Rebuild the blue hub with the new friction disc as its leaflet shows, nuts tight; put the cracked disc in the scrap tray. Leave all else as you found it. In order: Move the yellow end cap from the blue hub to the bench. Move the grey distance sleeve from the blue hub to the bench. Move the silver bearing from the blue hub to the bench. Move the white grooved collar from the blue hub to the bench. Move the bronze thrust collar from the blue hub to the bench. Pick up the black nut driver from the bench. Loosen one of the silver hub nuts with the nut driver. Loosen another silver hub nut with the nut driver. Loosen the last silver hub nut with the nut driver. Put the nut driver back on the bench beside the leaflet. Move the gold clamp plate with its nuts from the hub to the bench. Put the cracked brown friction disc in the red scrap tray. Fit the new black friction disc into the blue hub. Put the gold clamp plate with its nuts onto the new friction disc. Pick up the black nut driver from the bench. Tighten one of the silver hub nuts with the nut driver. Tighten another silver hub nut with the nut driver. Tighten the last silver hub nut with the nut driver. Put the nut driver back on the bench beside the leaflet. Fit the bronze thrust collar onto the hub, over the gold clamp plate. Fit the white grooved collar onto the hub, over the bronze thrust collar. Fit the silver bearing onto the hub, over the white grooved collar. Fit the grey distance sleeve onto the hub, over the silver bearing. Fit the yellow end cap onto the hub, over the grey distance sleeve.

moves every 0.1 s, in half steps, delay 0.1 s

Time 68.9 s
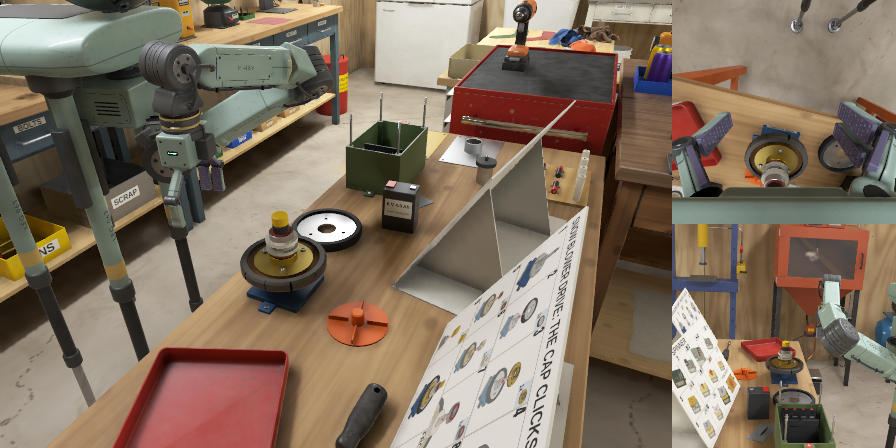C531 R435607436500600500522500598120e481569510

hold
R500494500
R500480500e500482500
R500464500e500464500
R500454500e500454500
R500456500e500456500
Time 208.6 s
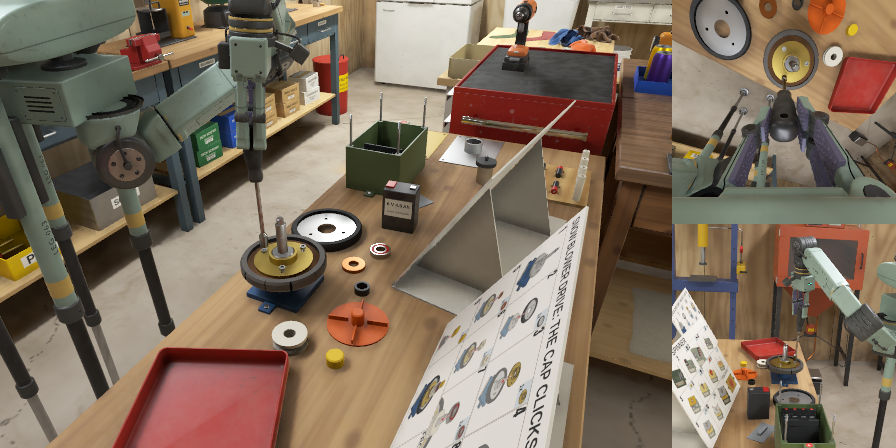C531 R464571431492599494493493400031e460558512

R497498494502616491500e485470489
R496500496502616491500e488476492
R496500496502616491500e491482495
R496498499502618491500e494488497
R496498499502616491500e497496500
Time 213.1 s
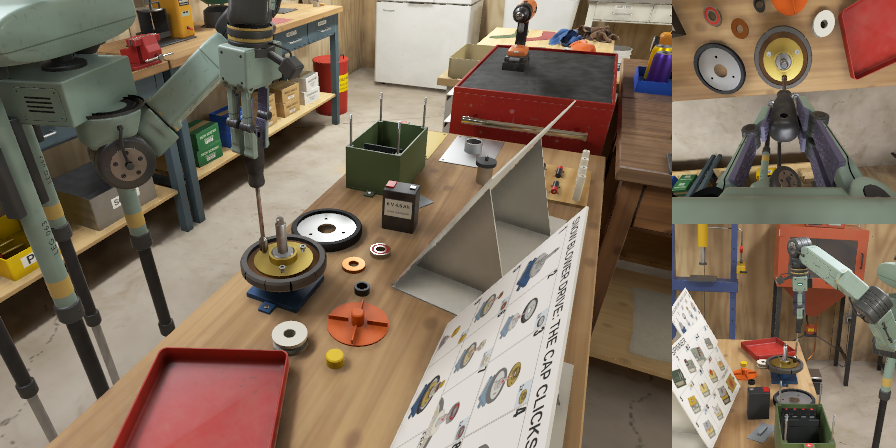C531 R464573429492600500459496409031e452546512

R500500506499380504500e496514526
R499498504500384506500e517536520
R499498504500382506500e511530521
R496500504497382506500e482498526
R493498505499390504500
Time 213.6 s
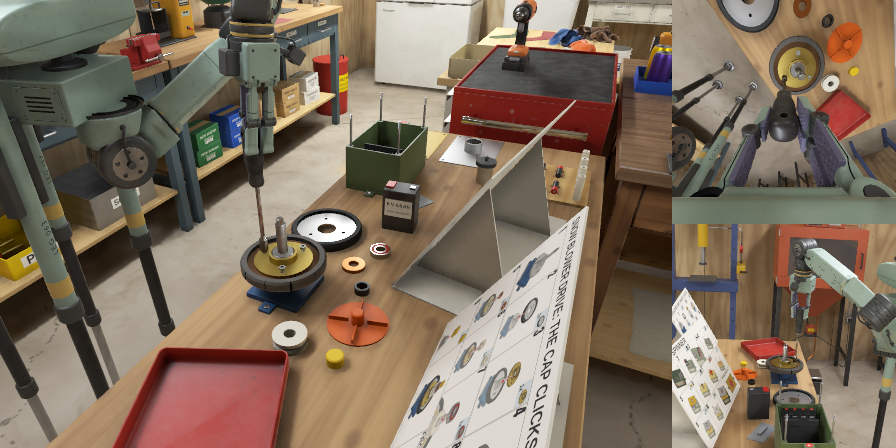C531 R464573431493599489562496422031e452550518

R495490506496438502500e461476522
R495486509496492499500
R500490506498552496500
R503496500501596493500
R504500496504614493500
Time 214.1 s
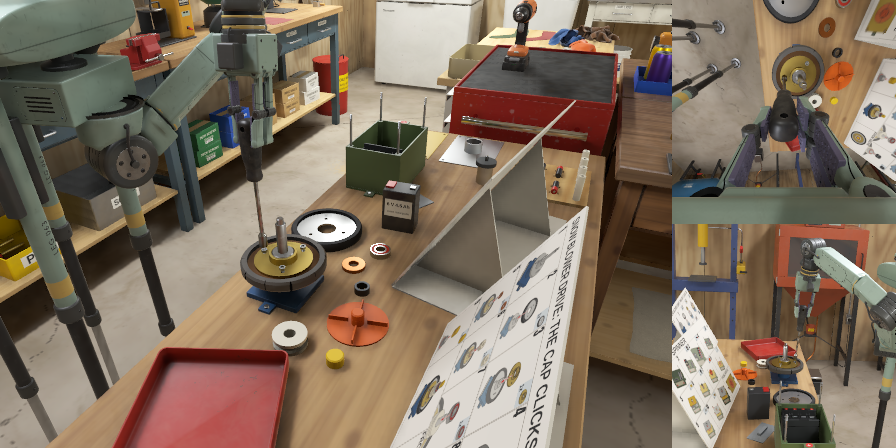C531 R463571432498599483589494454031e447549523

R504500496504618490500
R501500496502616491500e546532455
R501500496502616491500e521506468
R498500496504614490500e496478480
R498498496504616490500e485466487
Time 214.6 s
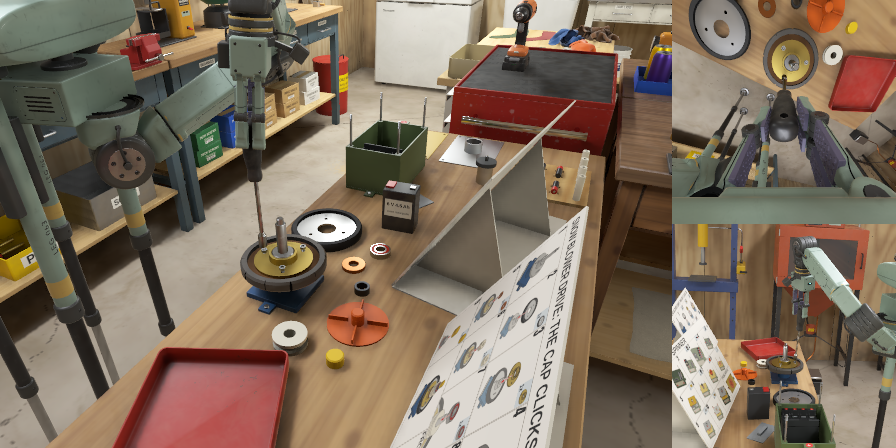C531 R464571431492599493492493401031e460558512

R498498496502616491500e485468489
R498498496502616491500e488476492
R497500497502616491500e491482495
R494498497502618491500e494488497
R494498500502618491500e497496500
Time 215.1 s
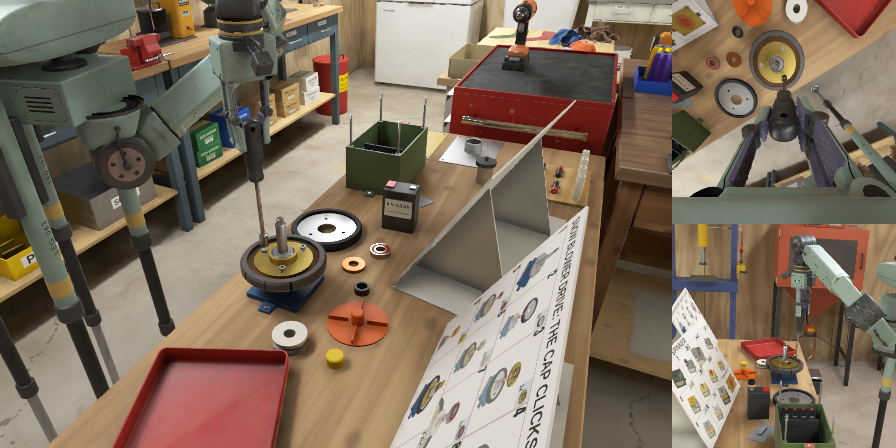C531 R463571430499600503408500460031e457551509

R494500500502618491500e500504503
R496500502504614493500e503510506
R496500502502618491500e507516507
R496500502502618491500e510522509
R497500503502616491500e512526511
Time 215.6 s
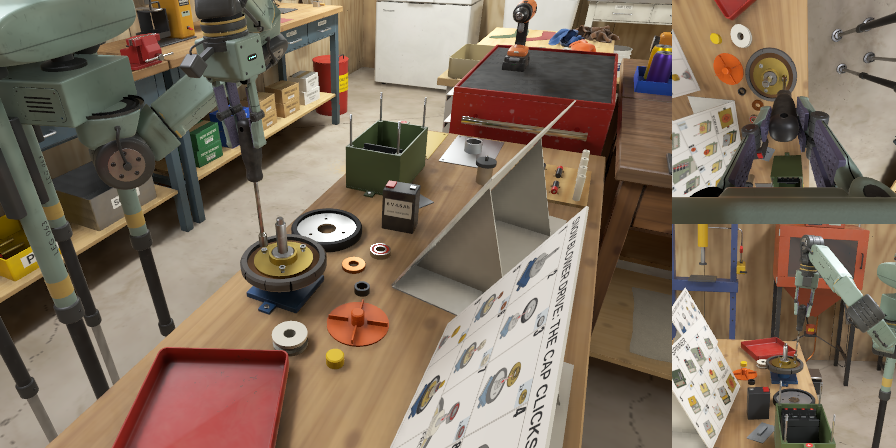C531 R462571430510600500424507564031e458553510

R499500504505616491500e513528509
R499500504505616491500e512530511
R499500504504616493500e493510526
R502500504502616491500e479496535
R502498504502616491500e486502528
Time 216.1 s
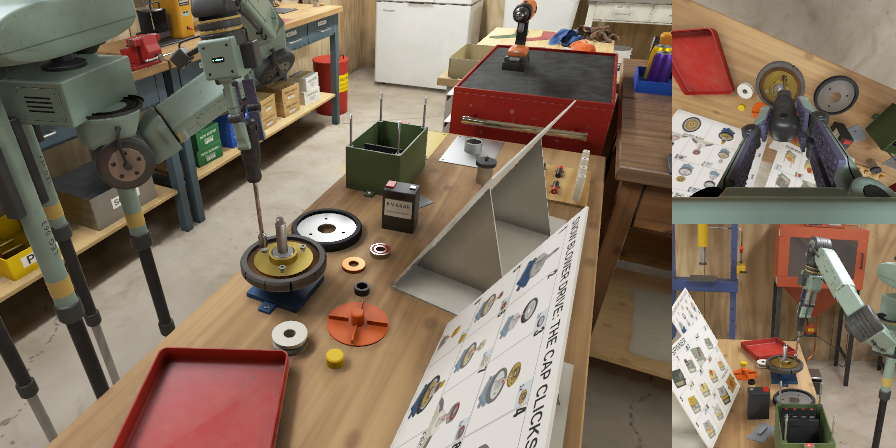C531 R461571431513599490523507597031e460559514

R502498504502618491500e506524511
R503500503502618491500e522536493
R504502501502608491500e524534489
R504508496504566496500
R502512491506524500500
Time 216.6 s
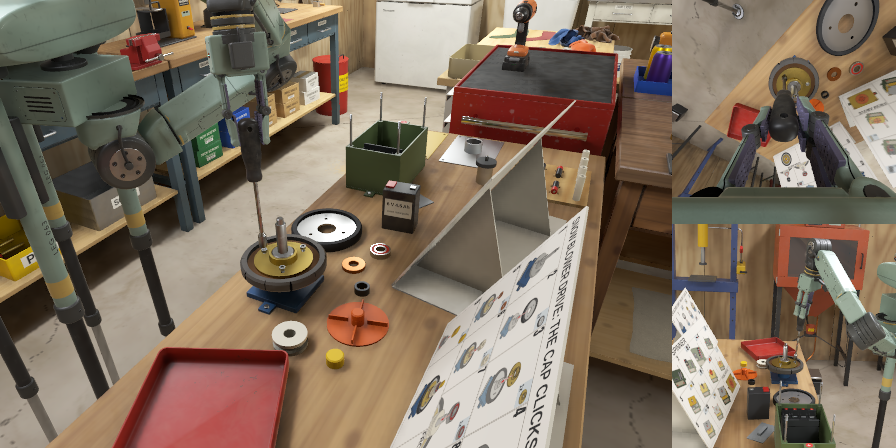C531 R462571432505598482596500526031e461565516

R502510491
R501502496503500500500
hold
R501502501
R501502501500490500500
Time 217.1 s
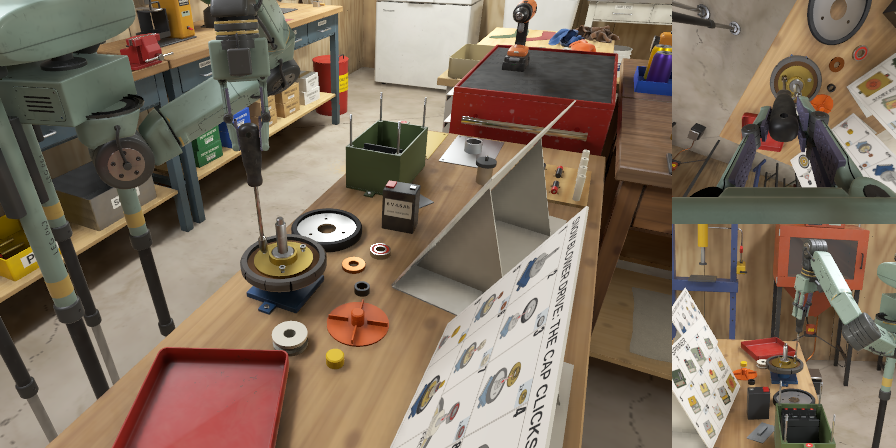C531 R462573431503599484599499516031e463566514

R500502500500450503500e474468520
R497502497499406504500
R494502497499386504500
R496502496499382504500e437422516
R498502496500382506500e459442498
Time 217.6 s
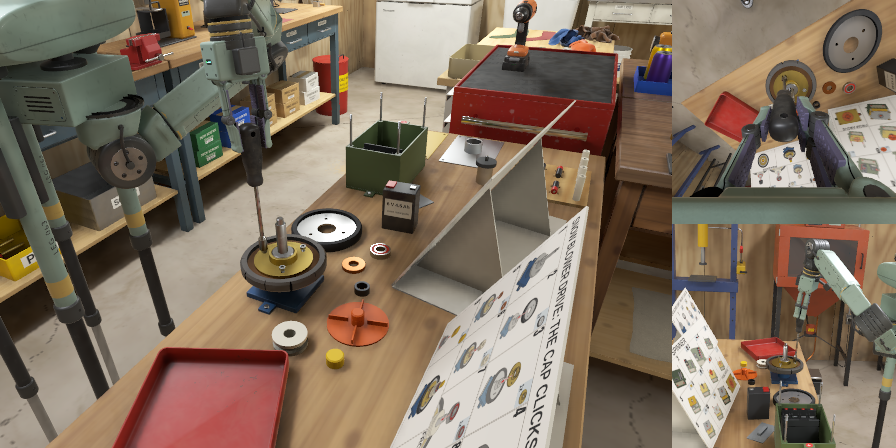C531 R462573431509599486574503567031e455556518

R501502496499382507500e495476479
R503502494499384507500e509488473
R501502496499382507500e511492473
R500500497499382504500e507490474
R503498497497384506500e500486479
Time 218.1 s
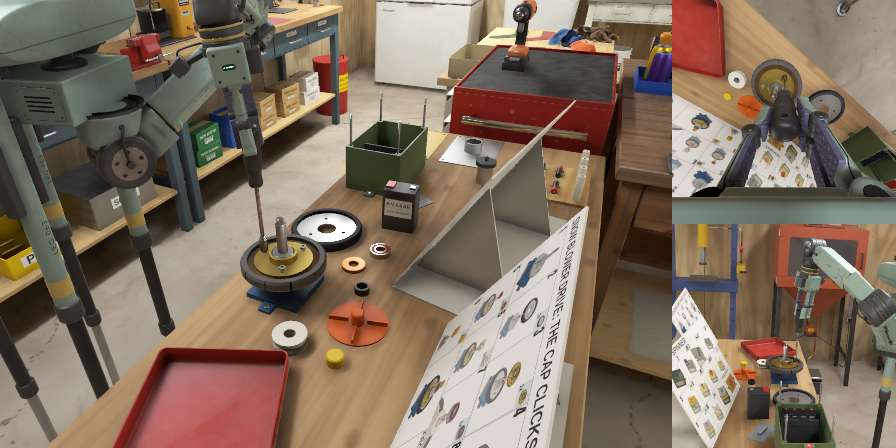C531 R462573429512599498472505596031e451547514

R504498498497382506500e503490479
R504498498497382506500e507496480
R504500498497382506500e508500485
R504500501497382506500e505502491
R504500501499384504500e503502497
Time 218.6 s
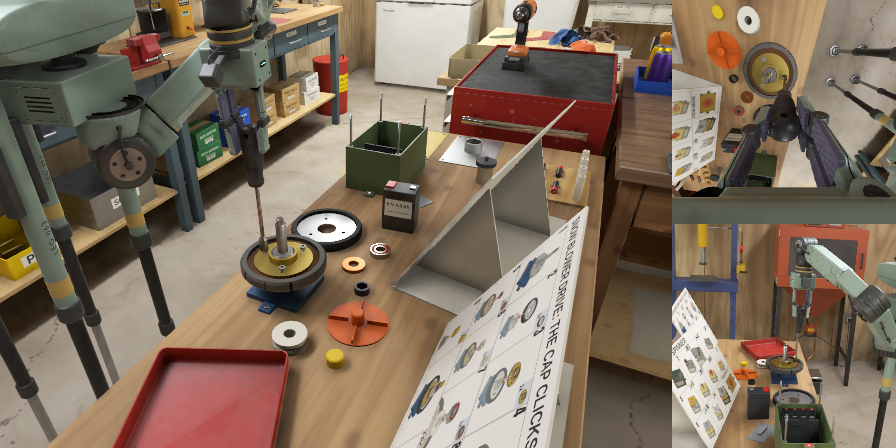C531 R463573429504600506402503519031e452545509

R504498501497384506500e500502503
R503500503499384504500e496500510
R502500504499382504500e492500517
R502500504499382504500e488500522
R502500504497380506500e486500525
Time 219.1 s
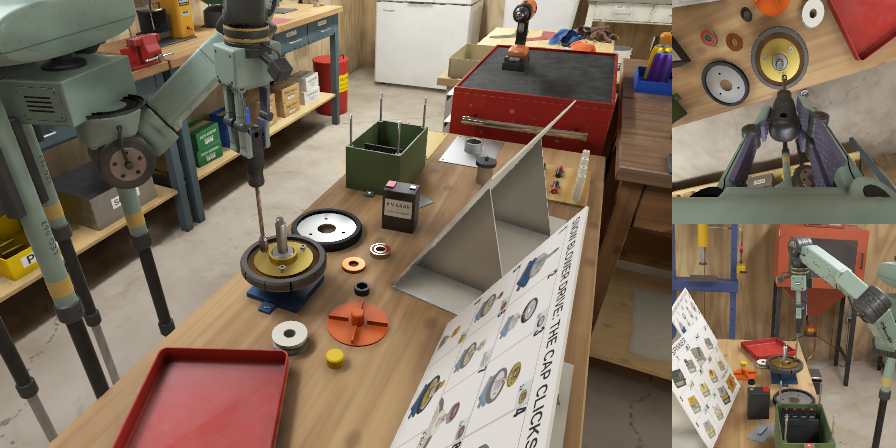C531 R464573429493600502438498421031e452545511

R500498506499384504500e483500528
R499498504499382504500e497516524
R499498504497380506500e517536520
R499500504497384506500e511530521
R497500503497380506500e482500526
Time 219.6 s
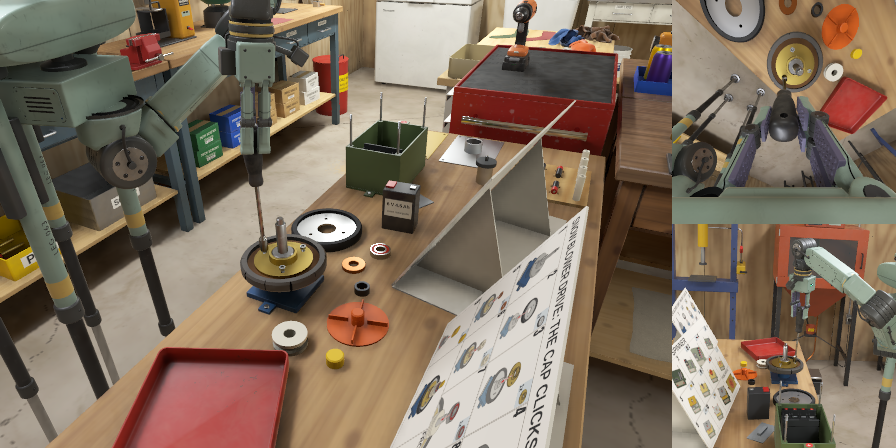C531 R464573430492599492533495406031e451549517

R494498503497392506500
R495492506496436502500
R496486510496492499500
R499488507498552496500e534532493
R504496501501594493500e564552471
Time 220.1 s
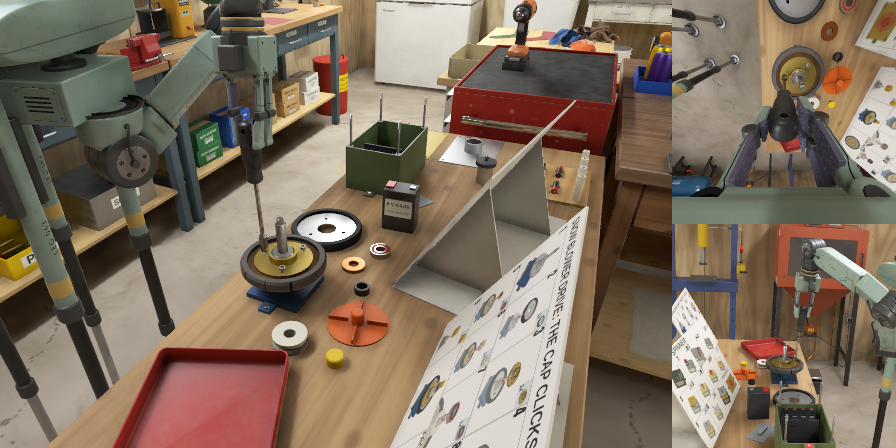C531 R463572432498599483591494458031e444547524

R506500497504612490500e563546460
R504500496504616490500
R500500494505618491500e546530452
R500500494505616491500e521504465
R500500494504618490500e498480479
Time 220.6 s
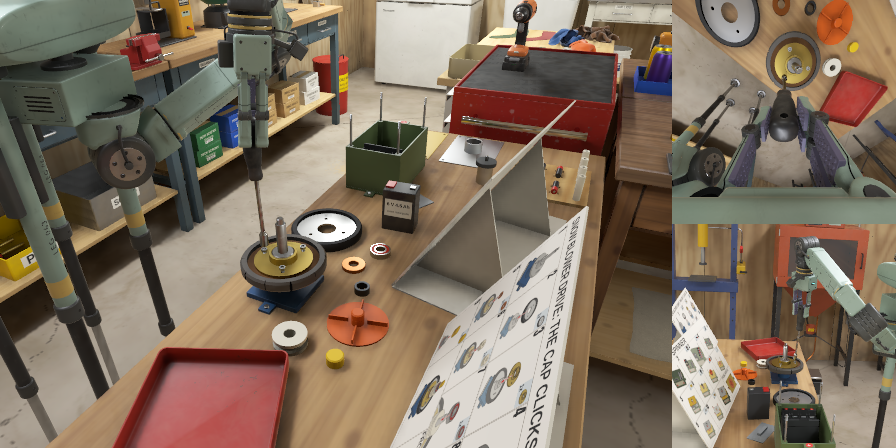C531 R463571432493599490525492404031e460558513

R498498496502614491500e488470489
R498498496502616491500e485470492
R498500496502618491500e487474494
R497500497504616490500e491484495
R496498499502614491500e494490497
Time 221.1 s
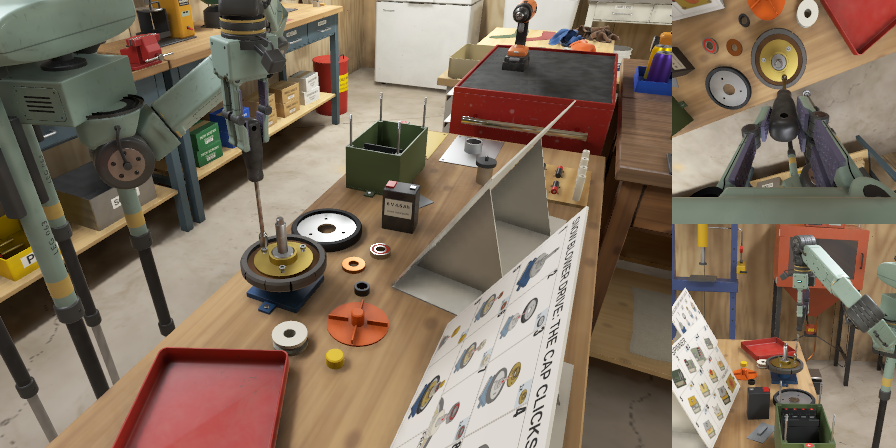C531 R463571430497600501418498443031e458552509

R494498500502616491500e497496500
R496500502502616491500e500502503
R496500502502616491500e503510506
R496500502502618491500e507516507
R496500502505616491500e510520507
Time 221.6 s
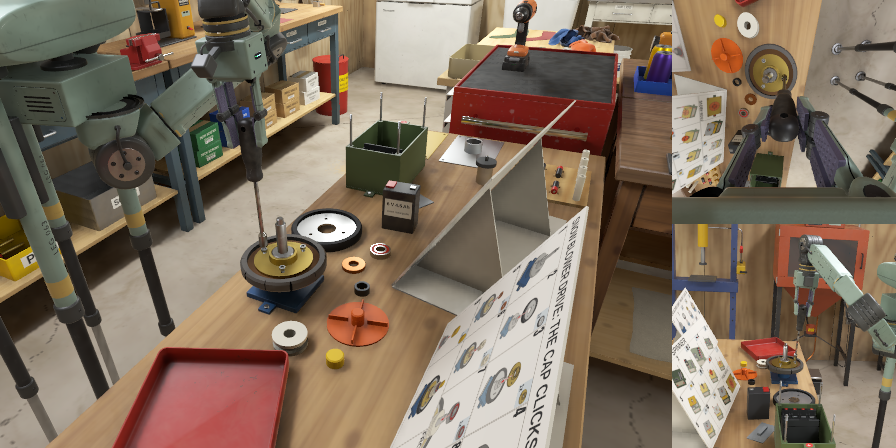C531 R462571430508600501412507546031e457552510

R497500503505616491500e512524508
R497500503502616491500e512530511
R499500504502616491500e512532514
R499500504504616493500e494510524
R500500503505618491500e475490537
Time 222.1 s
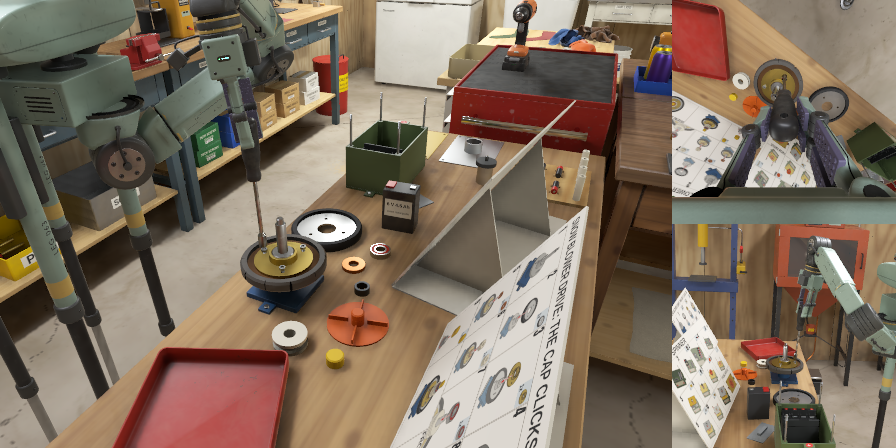C531 R461571431514599492500509600031e460559513

R502498504504616490500e484502529
R502498504501618490500e509528511
R503500503502616491500e524540495
R504502501504606493500e522532488
R504506496506566497500
